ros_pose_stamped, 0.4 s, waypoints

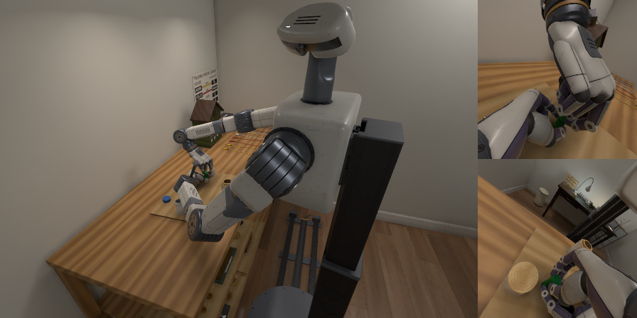R 574 -161 66, -1 0 -100, -100 -8 1, 12, tips 16 34 123, 24 60 125, 5 62 125, -10 43 56, -22 42 51. L 575 -155 30, -28 -77 -57, -94 34 0, 7, tips 15 -31 124, 16 -61 125, 7 -45 63, -10 -43 56, -22 -42 51. Base. Camera -70 616 711, 43 -75 -50, -87 -49 -1
right_pose: {position: {x: 0.5739, y: -0.1614, z: 0.0662}, orientation: {x: 0.734, y: -0.679, z: -0.002, w: 0.003}}
right_gripper: {position: 0.0122}
right_thumb: {thumb_x: 0.0161, thumb_y: 0.0338, thumb_z: 0.1234}
right_index: {index_x: 0.0240, index_y: 0.0602, index_z: 0.1250}
right_middle: {middle_x: 0.0050, middle_y: 0.0618, middle_z: 0.1250}
right_ring: {ring_x: -0.0103, ring_y: 0.0429, ring_z: 0.0562}
right_little: {little_x: -0.0220, little_y: 0.0420, little_z: 0.0510}
left_pose: {position: {x: 0.5753, y: -0.1551, z: 0.0297}, orientation: {x: 0.508, y: -0.727, z: 0.267, w: 0.378}}
left_gripper: {position: 0.0071}
left_thumb: {thumb_x: 0.0149, thumb_y: -0.0309, thumb_z: 0.1243}
left_index: {index_x: 0.0156, index_y: -0.0614, index_z: 0.1250}
left_middle: {middle_x: 0.0069, middle_y: -0.0445, middle_z: 0.0633}
left_ring: {ring_x: -0.0103, ring_y: -0.0431, ring_z: 0.0564}
left_little: {little_x: -0.0220, little_y: -0.0419, little_z: 0.0512}
base: {forward: 0.0000, left: 0.0000, turn_left: 0.000}

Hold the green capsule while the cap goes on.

right_pose: {position: {x: 0.5743, y: -0.1629, z: 0.0643}, orientation: {x: 0.415, y: -0.910, z: 0.001, w: 0.001}}
right_gripper: {position: 0.0004}
right_thumb: {thumb_x: 0.0176, thumb_y: 0.0607, thumb_z: 0.1115}
right_index: {index_x: 0.0216, index_y: 0.0459, index_z: 0.1190}
right_middle: {middle_x: 0.0057, middle_y: 0.0461, middle_z: 0.1172}
right_ring: {ring_x: -0.0104, ring_y: 0.0429, ring_z: 0.0568}
right_little: {little_x: -0.0214, little_y: 0.0412, little_z: 0.0517}
left_pose: {position: {x: 0.5756, y: -0.1558, z: 0.0294}, orientation: {x: 0.508, y: -0.727, z: 0.266, w: 0.378}}
left_gripper: {position: 0.0000}
left_thumb: {thumb_x: 0.0152, thumb_y: -0.0372, thumb_z: 0.1227}
left_index: {index_x: 0.0165, index_y: -0.0544, index_z: 0.1229}
left_middle: {middle_x: 0.0068, middle_y: -0.0446, middle_z: 0.0633}
left_ring: {ring_x: -0.0097, ring_y: -0.0418, ring_z: 0.0567}
left_little: {little_x: -0.0216, little_y: -0.0420, little_z: 0.0513}
base: {forward: 0.0000, left: 0.0001, turn_left: 0.000}
